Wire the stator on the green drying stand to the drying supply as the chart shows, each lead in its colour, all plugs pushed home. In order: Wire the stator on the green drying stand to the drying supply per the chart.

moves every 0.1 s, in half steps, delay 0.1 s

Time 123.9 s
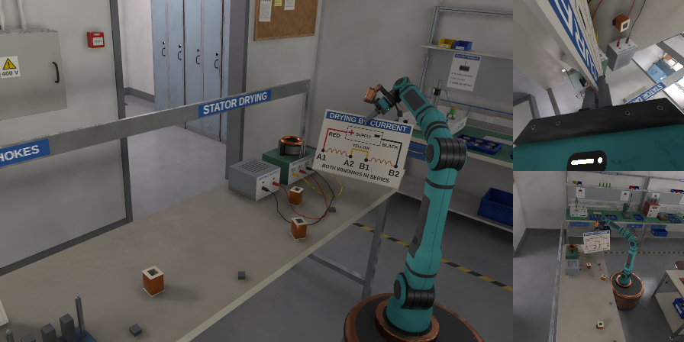C523 R636643742432573498461462416003

R403496354500466500500
R395498358498468501500
R392496362498468501500
R387496368500466502500
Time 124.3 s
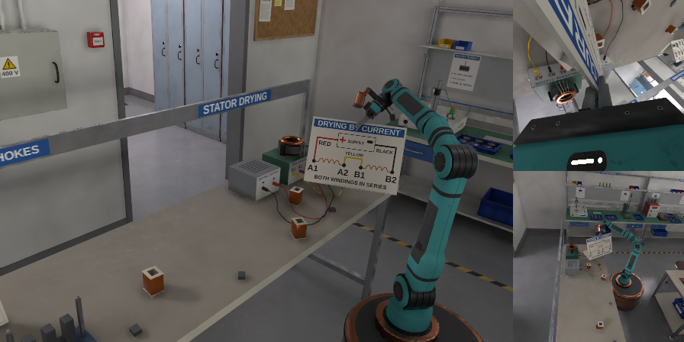C523 R619643716434574484479462410003

R384496375500466502500
R379496379500466502500
R377496381498468500500
R375496381498468500500
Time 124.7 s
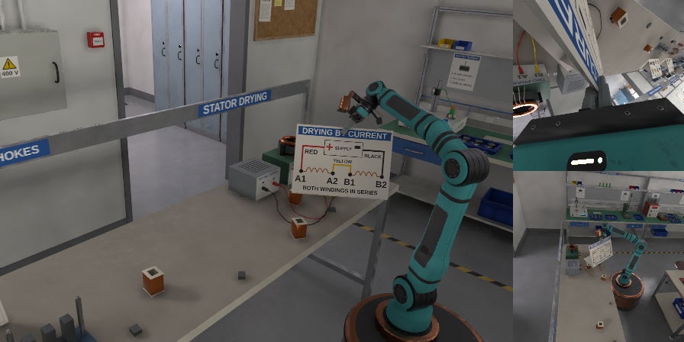C523 R599643694439574471498462407003

R375496383498468500500
R372496387500468502500
R370494392500468502500
R366496396500468502500
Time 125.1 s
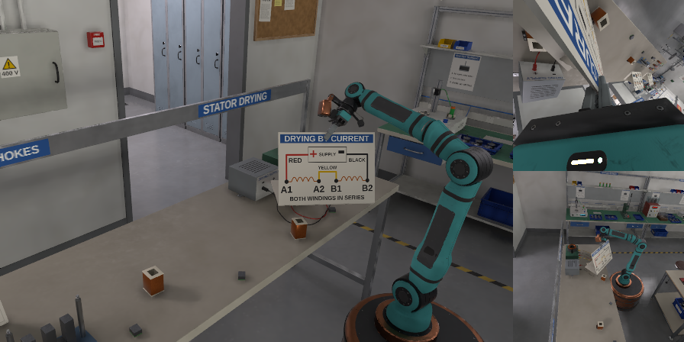C523 R577643673446574460516462409003

R364496402498468500500
R360496407498468499500
R357496411497470501500
R352496416499470502500
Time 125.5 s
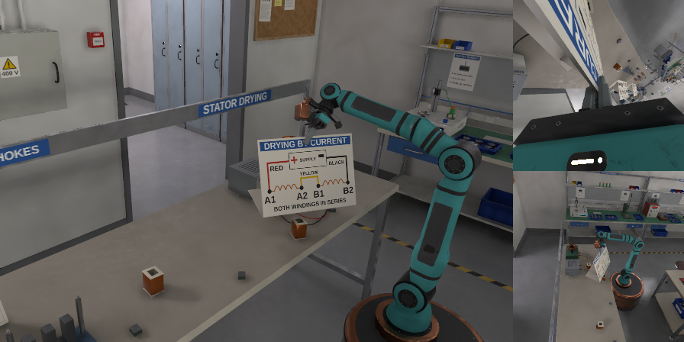C523 R553643656455574450533462414003

R352496420499470502500
R349496426500470500500
R349498430497472501500
R348498430497472501500
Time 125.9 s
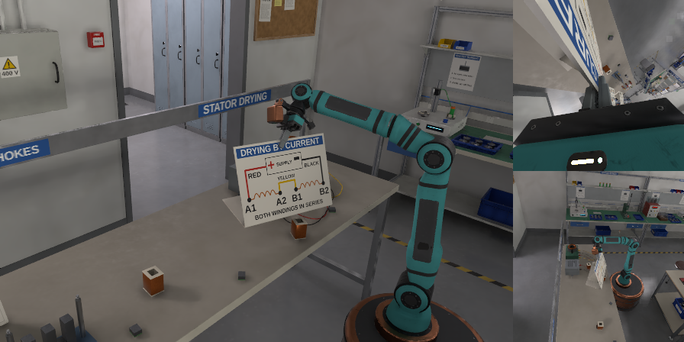C523 R527642641465574443549463421003

R352502433497472501500
R366522445497476498500
R388544463494480498500
R425562485491488495500
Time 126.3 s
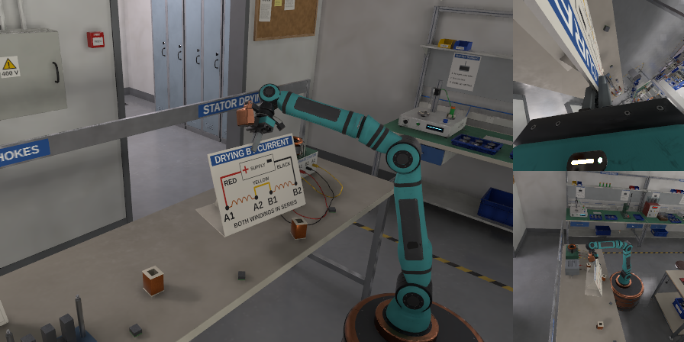C523 R501643630475574438561462431003

R455570502491494495500
R477574512491498492500
R485574516493500493500
R486572514493500493500
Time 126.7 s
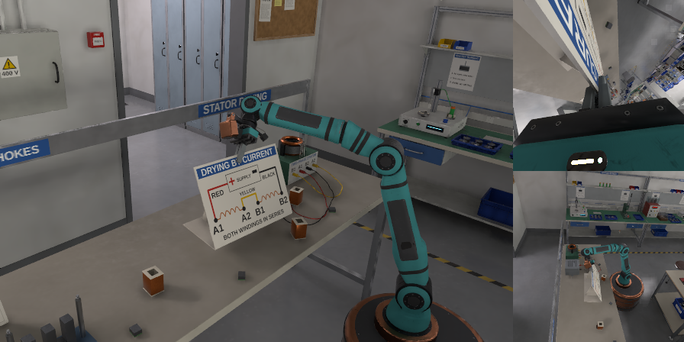C523 R490656628481571433564457436003

R487568513493500493500
R493556510
R499542507
R501522504
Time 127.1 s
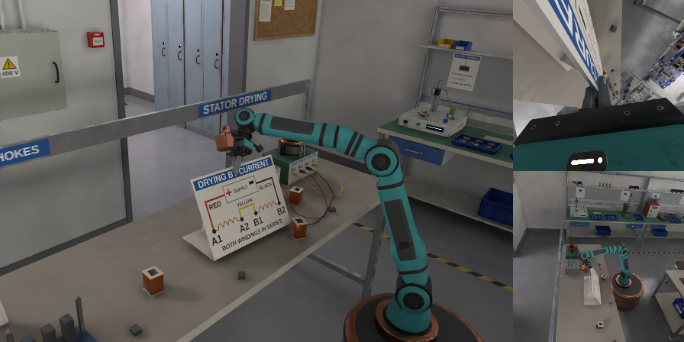C523 R487669631484569430562452438003

hold
R503498500499500499500
hold
hold
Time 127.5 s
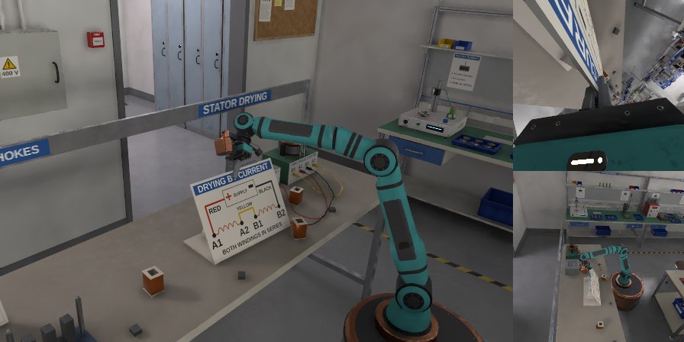C523 R487672631484570430562451438003

hold
hold
R504496501
R506496503
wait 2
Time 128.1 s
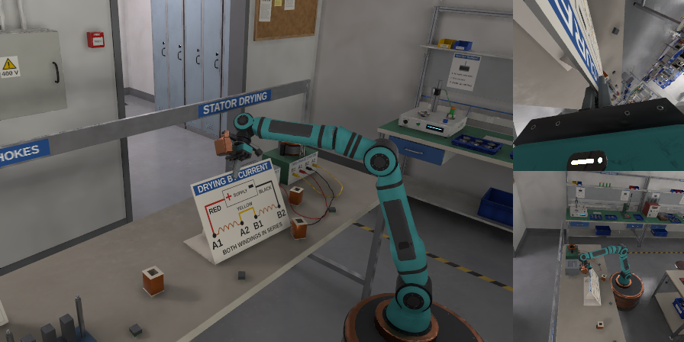C523 R487672631485569430561451438003

hold
R504494499499500499500
hold
R504496499500500500537
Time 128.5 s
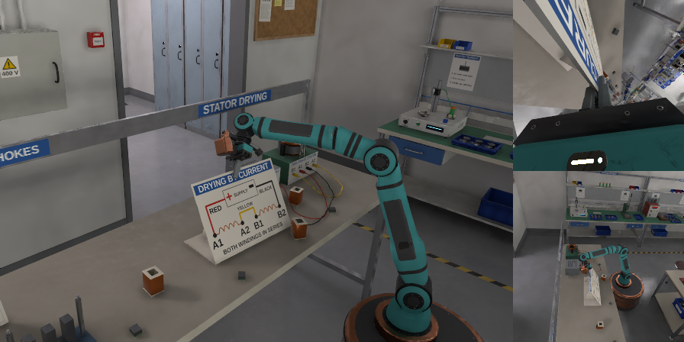C523 R487672631485569430561451438003

hold
hold
hold
R501494504500500500505
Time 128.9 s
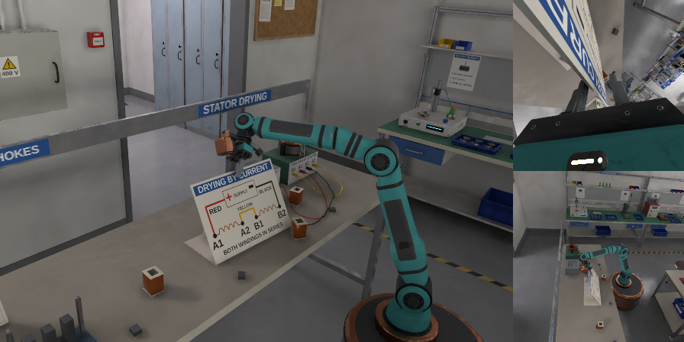C523 R487672631485569430561451438040

R501480513501502504500
R500462525503502508500
R500444537503504514500
R506434545506506517500
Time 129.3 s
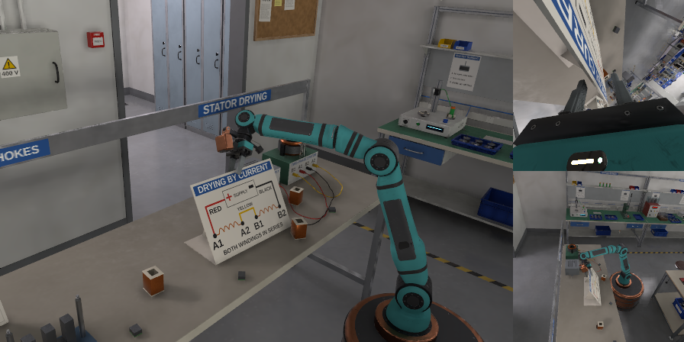C523 R487668634482570431562453437045

R521428552509516517500
R543428554513526515500
R563440544513536512500
R577456533515540510500
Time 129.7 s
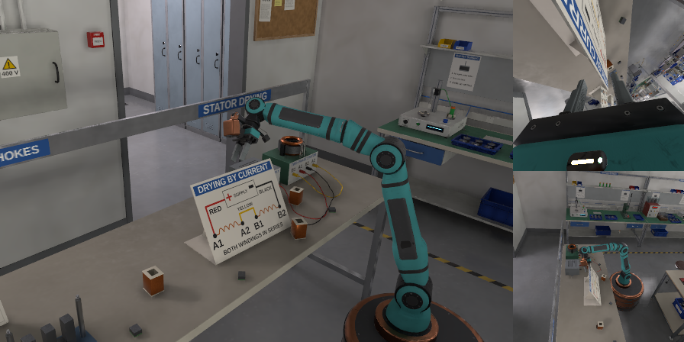C523 R491656643468571437559463429045

R583468527515544507500
R587470526517544504500
R587472526515546502500
R589470529515546501500
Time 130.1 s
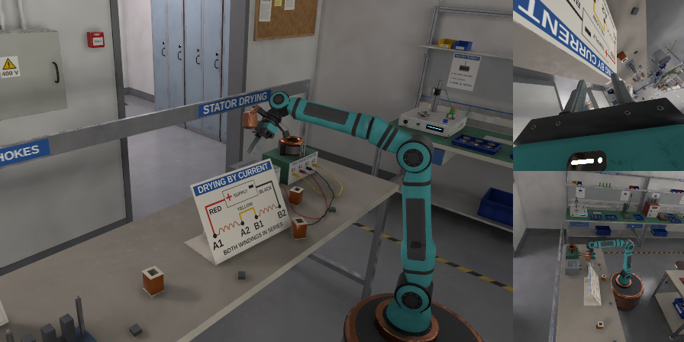C523 R505651648451574454540472413045

R590472529515546500500
R590470528517546499503
R590472527517544498500
R590470528517544497512
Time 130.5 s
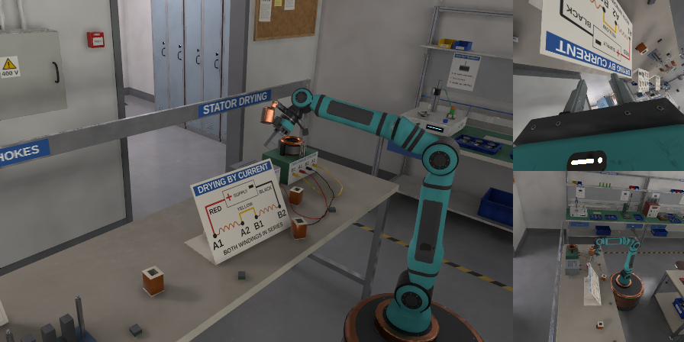C523 R520646653441577476514480403048

R593472530515544496500
R593470528514546495513
R595470527514546494500
R593470527515546492513
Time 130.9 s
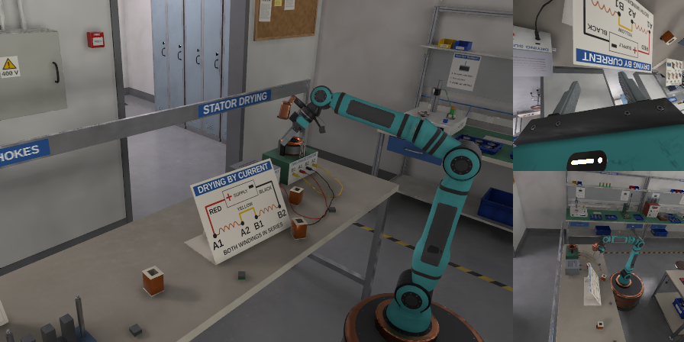C523 R536641659440580498487488402070

R592472527515544491500
R586474524513540493507
R571478519511534494500
R553484514509524495500
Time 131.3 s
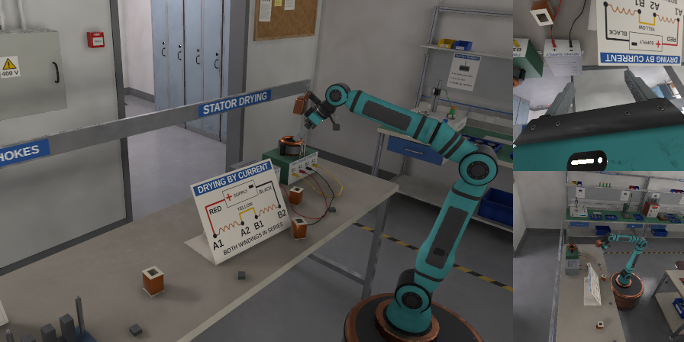C523 R551637663445581520462496408090

R529490507505514496500
hold
hold
hold
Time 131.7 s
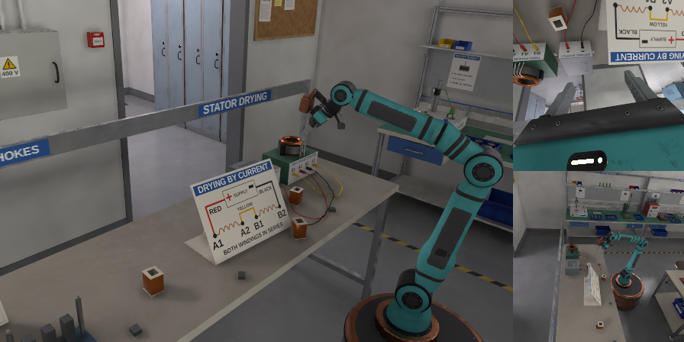C523 R556635665449582526454500411090

hold
hold
R501500497
hold
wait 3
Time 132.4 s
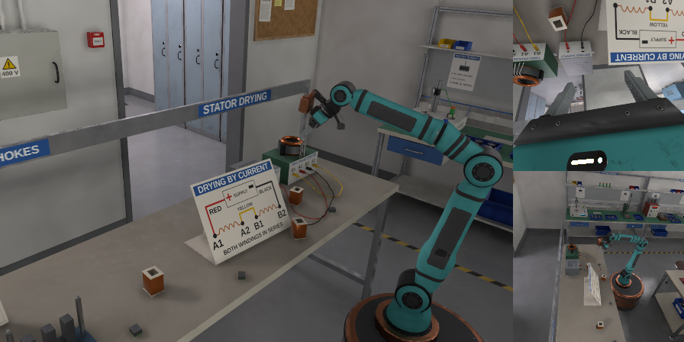C523 R556636665449582526454500411090

hold
hold
hold
hold
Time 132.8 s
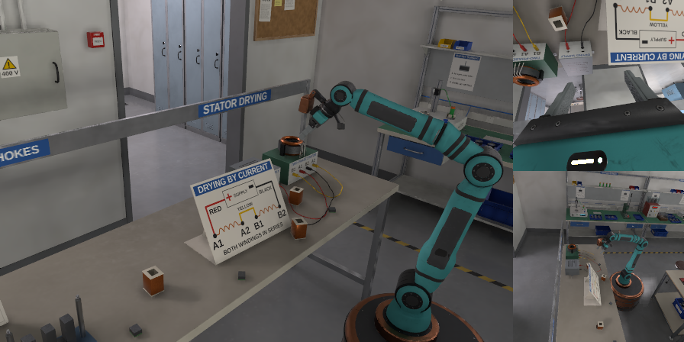C523 R556636665449582526454500411090

hold
hold
hold
hold
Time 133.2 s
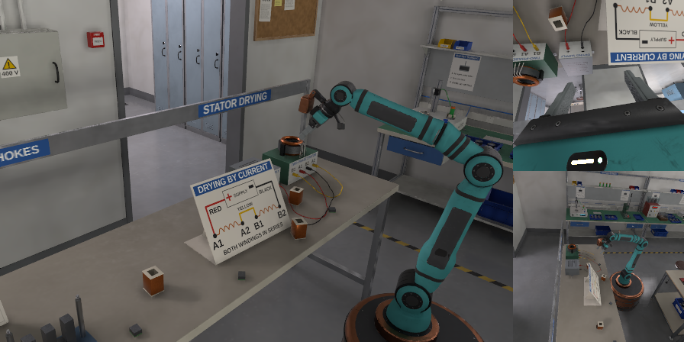C523 R556636665449582526454500411090

done
